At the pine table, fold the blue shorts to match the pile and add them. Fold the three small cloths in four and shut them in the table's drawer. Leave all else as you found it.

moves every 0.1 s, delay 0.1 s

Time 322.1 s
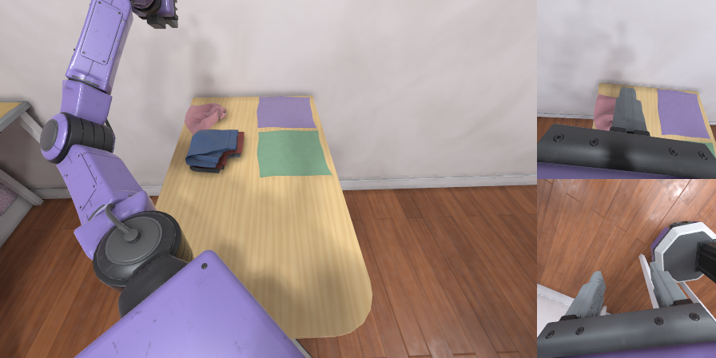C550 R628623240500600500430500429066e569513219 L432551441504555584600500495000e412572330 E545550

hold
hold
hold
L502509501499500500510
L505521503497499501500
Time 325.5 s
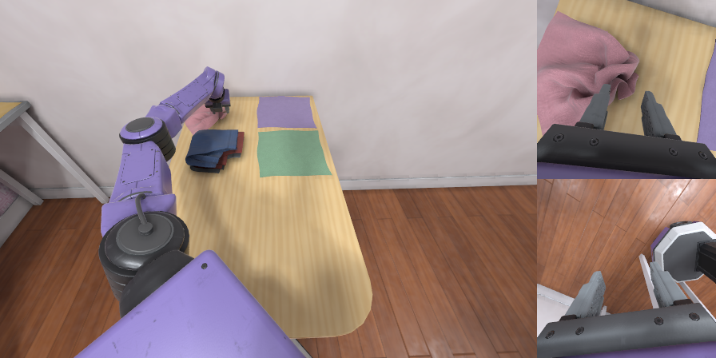C550 R628623240500600500430500429066e569513219 L450637457492583555599500513046e435584345 E545550

L500521509
L499518506
L499514504
L499509502
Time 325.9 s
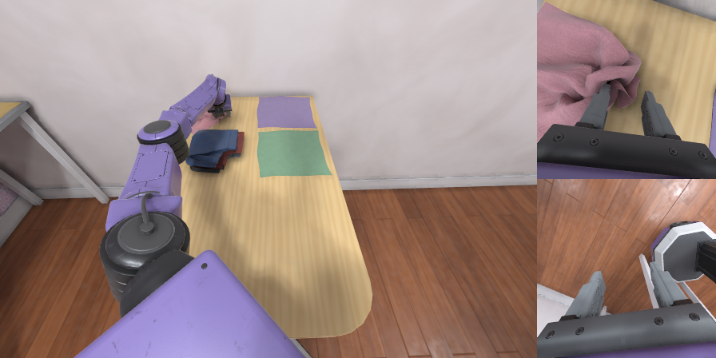C550 R628623240500600500430500429066e569513219 L450644460493583555599500514046e442587347 E545550

L500505501
hold
hold
hold
hold
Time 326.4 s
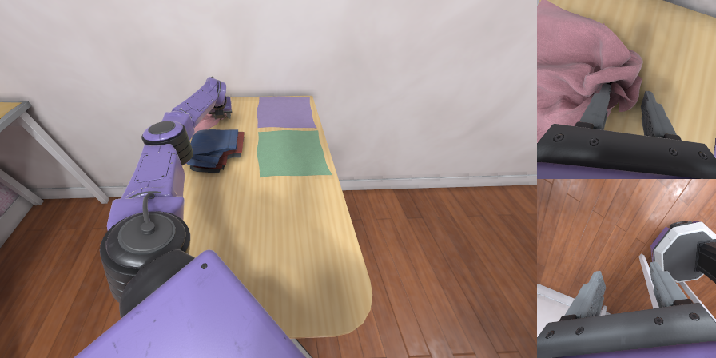C550 R628623240500600500430500429066e569513219 L450645460492583556599500514046e444588347 E545550

L501501500500500500488
hold
hold
L500500500
hold
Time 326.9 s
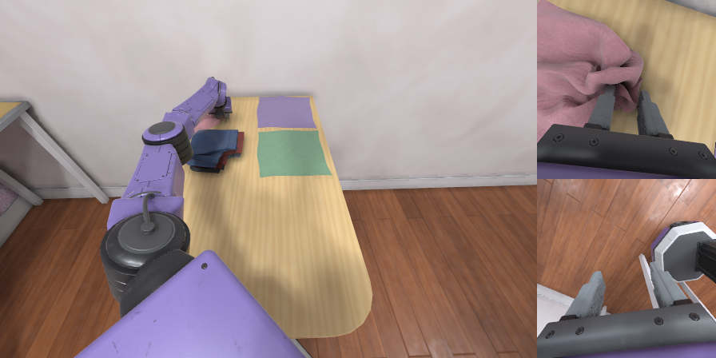C550 R628623240500600500430500429066e569513219 L450645460492583556599500514034e444588347 E545550

L500500500500500500490
hold
L500500500500500500497
hold
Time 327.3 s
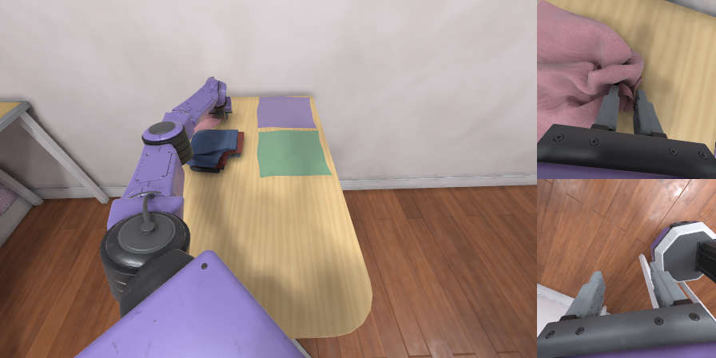C550 R628623240500600500430500429066e569513219 L450645460492583556599500514024e444588347 E545550

L500500500500500500490
hold
hold
hold
L500501500500500500494
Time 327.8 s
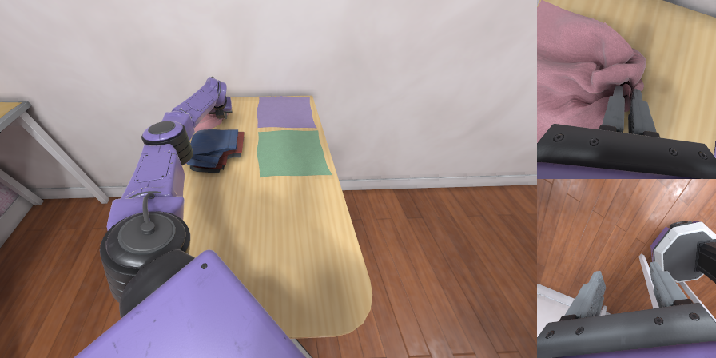C550 R628623240500600500430500429066e569513219 L450645460492583556599500514013e443588347 E545550

L500501500500500500494
hold
hold
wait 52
L500492500
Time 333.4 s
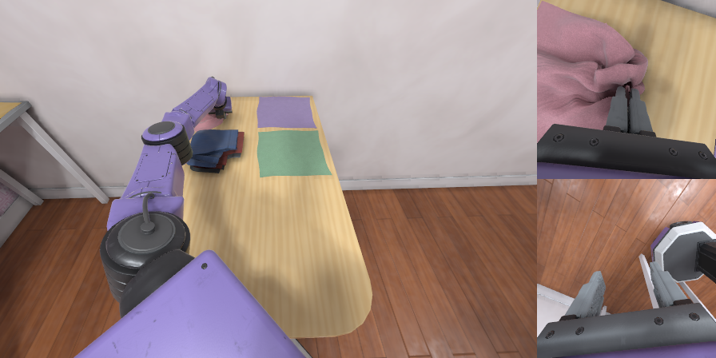C550 R628623240500600500430500429066e569513219 L450645460492583556599500514007e443588347 E545550

L500481500
L499464500501500500500
L498451500502500500500
L498442500503500500500
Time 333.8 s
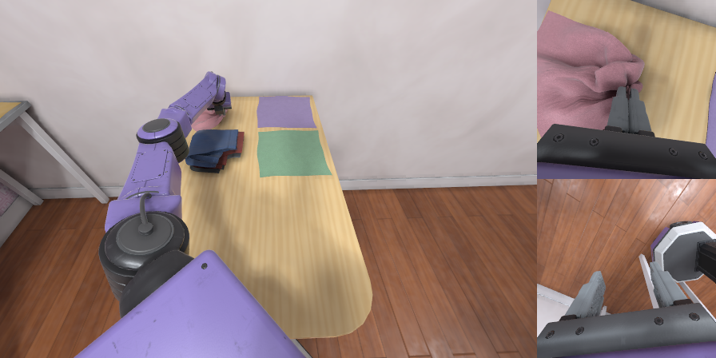C550 R628623240500600500430500429066e569513219 L450639460492582556599500514005e442586347 E545550

L497438499503500500500
L496438499504500500500
L495438499504500501500
L494438498505500501500
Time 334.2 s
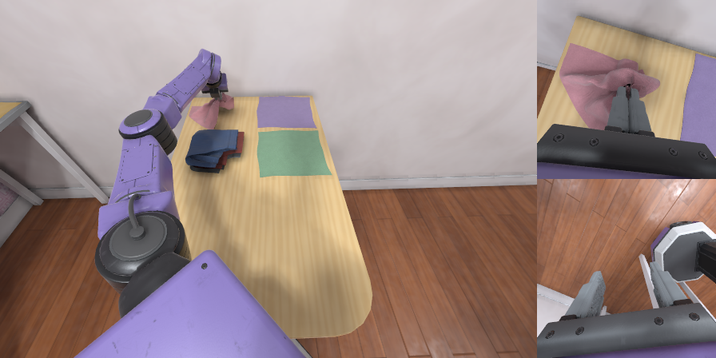C550 R628623240500600500430500429066e569513219 L449620460492580559599500514005e436580346 E545550

L493438498505500501500
L494438497505500501500
L494438497505500501500
L496438496505500501500
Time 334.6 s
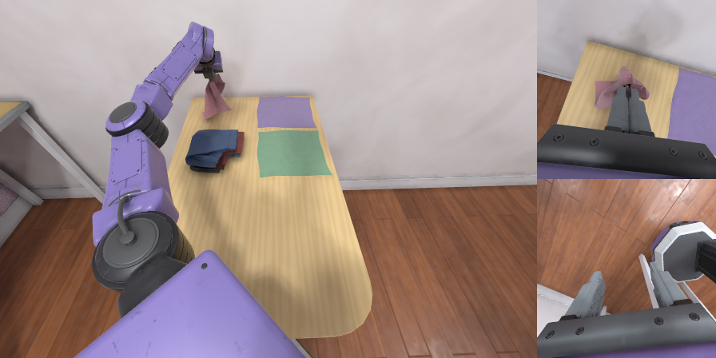C550 R628623240500600500430500429066e569513219 L447600459491577563599500513005e433575345 E545550

L499439495506499500500
L503439493506500500500
L506440492506500501500e503489499
L510440490506500501500
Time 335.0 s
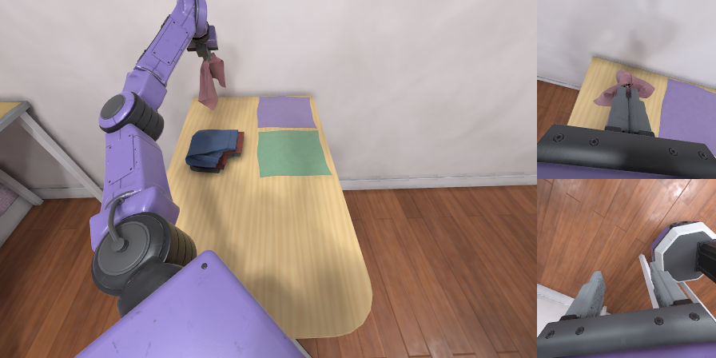C550 R628623240500600500430500429066e569513219 L447580458491573568599500514005e433570344 E545550

L513442488506500501500
L514449488506499501500
L512460490505500501500
L507475493
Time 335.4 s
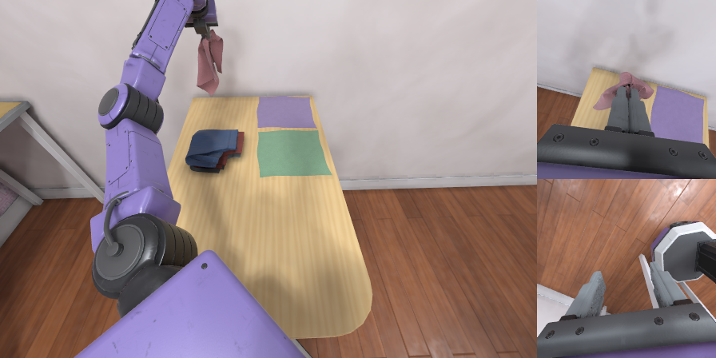C550 R628623240500600500430500429066e569513219 L450563454490568572599500514005e434566344 E545550

hold
L501496499
hold
hold
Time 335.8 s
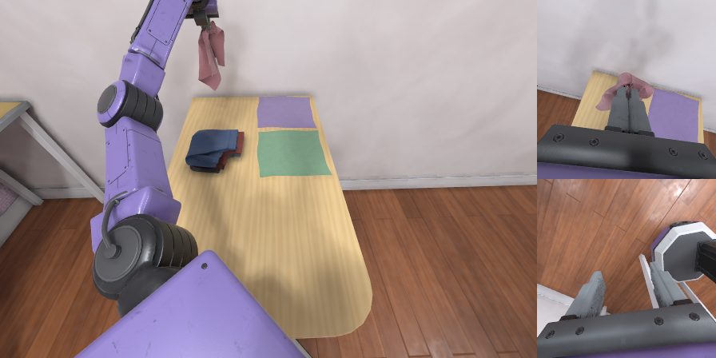C550 R628623240500600500430500429066e569513219 L452558453490567574599500513005e435564344 E545550

hold
hold
hold
hold
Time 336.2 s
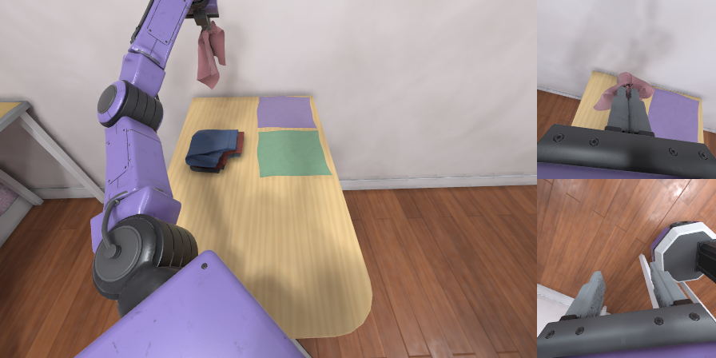C550 R628623240500600500430500429066e569513219 L452558453490567574599500513005e435564344 E545550

hold
hold
hold
hold
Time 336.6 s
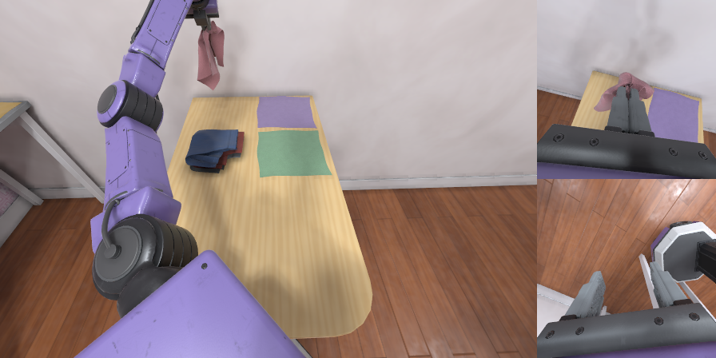C550 R628623240500600500430500429066e569513219 L452558453490567574599500513005e435564344 E545550

hold
hold
hold
hold
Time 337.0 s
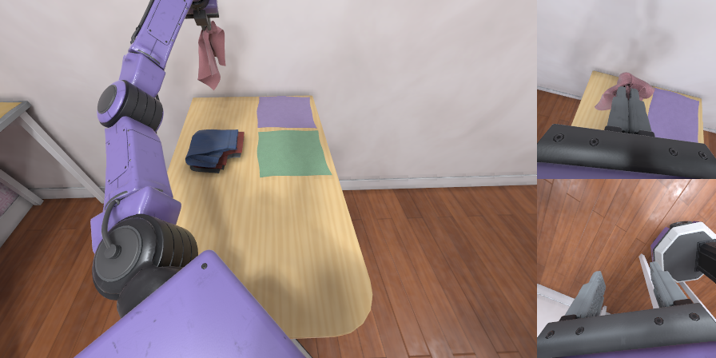C550 R628623240500600500430500429066e569513219 L452558453490567574599500513005e435564344 E545550

hold
hold
hold
hold
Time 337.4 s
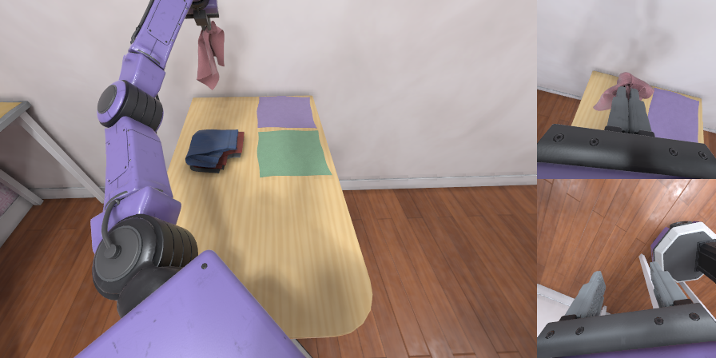C550 R628623240500600500430500429066e569513219 L452558453490567574599500513005e435564344 E545550

hold
hold
hold
hold
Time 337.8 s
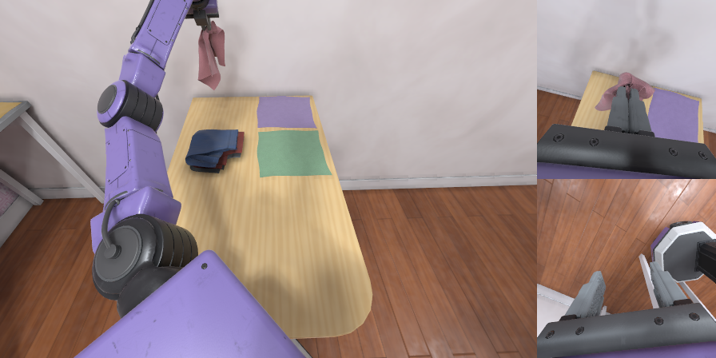C550 R628623240500600500430500429066e569513219 L452558453490567574599500513005e435564344 E545550

hold
R498500501 L509499493500501500500
R495500503 L519499485499503500500
R492499506 L533498473499506500500
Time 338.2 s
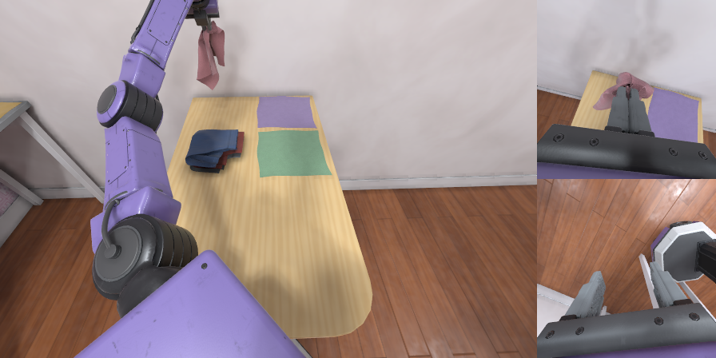C550 R628623240500600500430500429066e569513219 L453558452490567574599500513005e434564344 E545550

R489499508 L542497463498508500500
R487499509 L549497456497509500500
R487499510 L552497453497509500500
R487499510 L552498451497510500500
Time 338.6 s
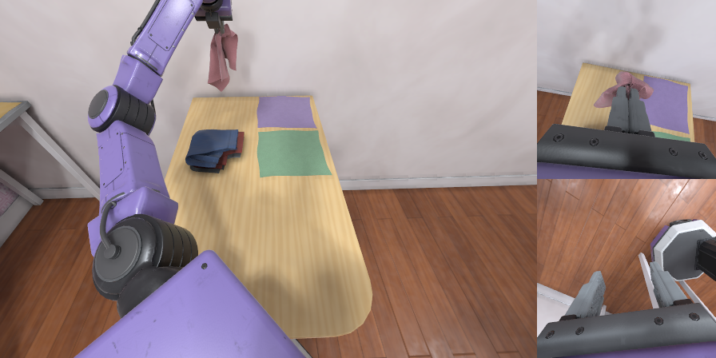C550 R624623243500600500429500429066e567512220 L466557441496568573600500505005e430566342 E545550

R487499511 L551498450497510500500
R487498510 L549499449496510500500
R487498510 L548500448496510500500e500501500
R487498510 L546500447496510500500e502501501
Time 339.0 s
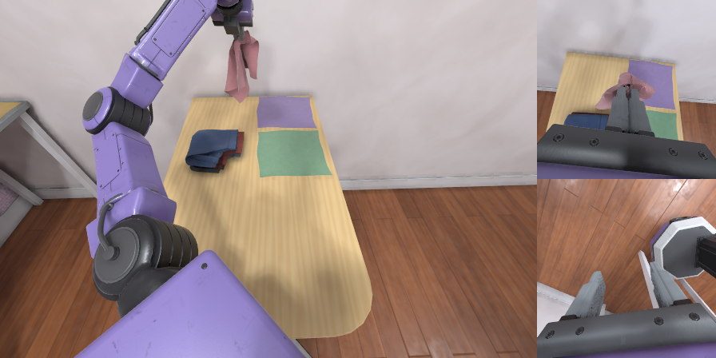C550 R620623246500600500429500429066e564512220 L482557426503570571600501495005e428566341 E545550

R487499510 L545500446497510500500
R487499511 L543500446497511500500
R487498510 L541500445497511500500
R487498510 L539500444496511501500
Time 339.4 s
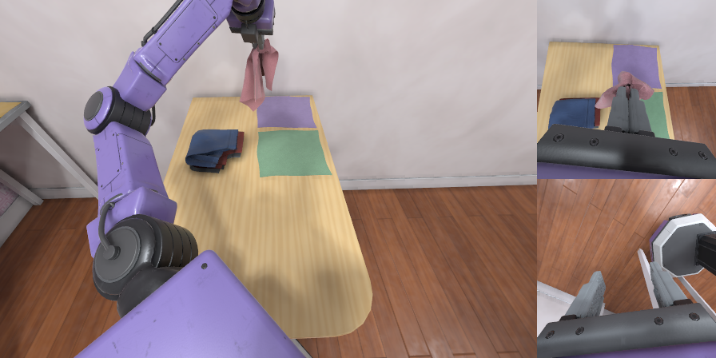C550 R616622249500600500429500429066e560511221 L496557409511572568599500484005e429566342 E545550

R488498510 L537500442495511501500
R488498510e495498499 L536501441495512502500
R488498510e497497497 L535502440494513502500
R488498510e499497495 L534503440494514503500
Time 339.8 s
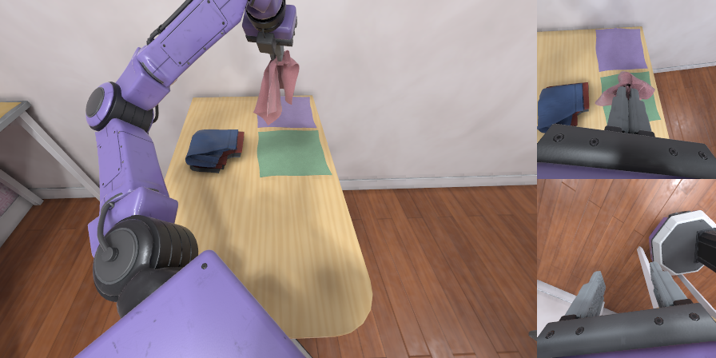C550 R612622253500600500429500429066e558511222 L508557391518575563596501472005e430564342 E545550

R487498510e499497495 L533503439494514503500
R488498510e499498495 L532504438494515503500
R488498510e499498495 L531505437494514503500
R488498510e499498495 L530505436494514503500
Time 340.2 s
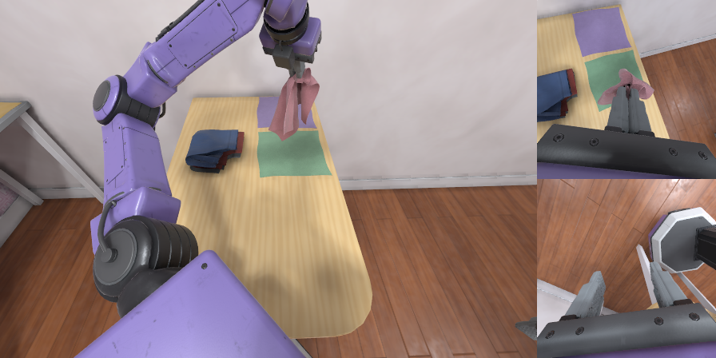C550 R608621256500600500429500429066e557510220 L518559372524580555590502457005e434561343 E545550

R488498510e499498496 L529506435494514503500e526492507
R488497510e499498496 L528506434494514503500
R488497510e500499496 L527507434494514503500
R489497511e500499496 L525507433494514503500
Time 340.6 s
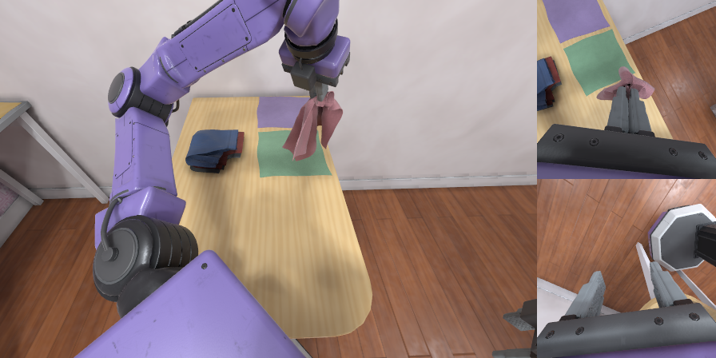C550 R604621259500600500429500429066e556510219 L528560352529584546583502444005e442559345 E545550

R489498510e501499496 L523508434494514503500
R490498509e502499496 L519507442494512503500
R492498507e503499496 L514505454495510502500
L508503470
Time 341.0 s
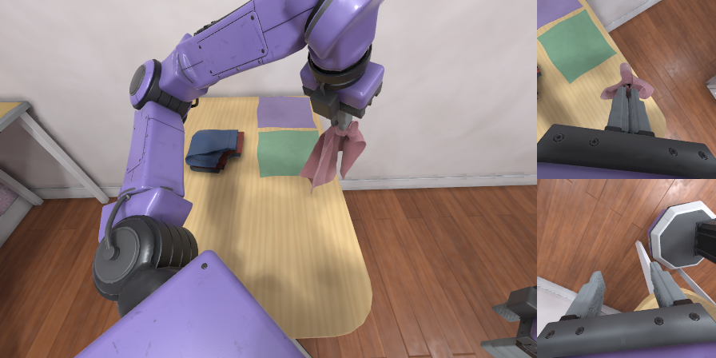C550 R601620262500600500429500429066e556509218 L535563332532587537574501433005e452556347 E545550

hold
hold
hold
L501500500
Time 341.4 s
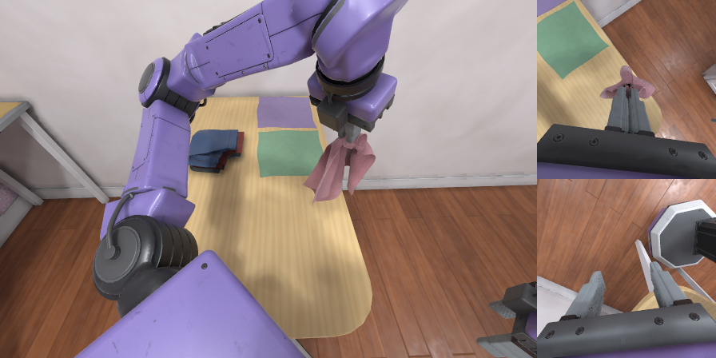C550 R600619263500600500429500429066e557509217 L536563327533588534572500430005e456555347 E545550

hold
hold
L500500500
E498500
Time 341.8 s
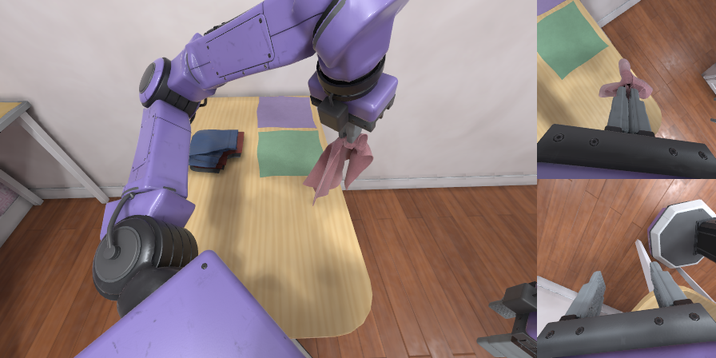C550 R600619263500600500429500429066e557509217 L537563327533588534572500430005e456555347 E545550

E482498
E452494
E418490
E390486
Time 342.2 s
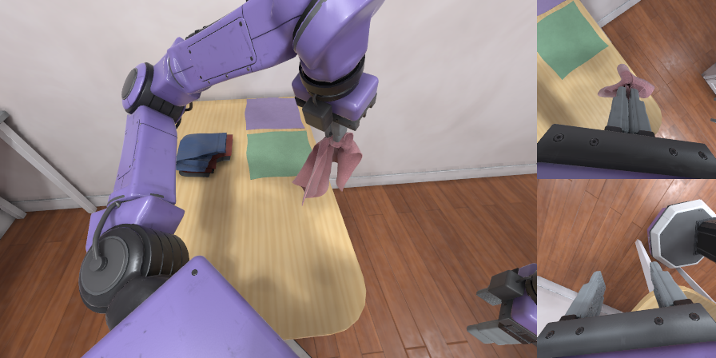C549 R597620272500600500437500423066e558509222 L527564329530588537578500437005e445556342 E540549

E379485
E386486
E412489
hold
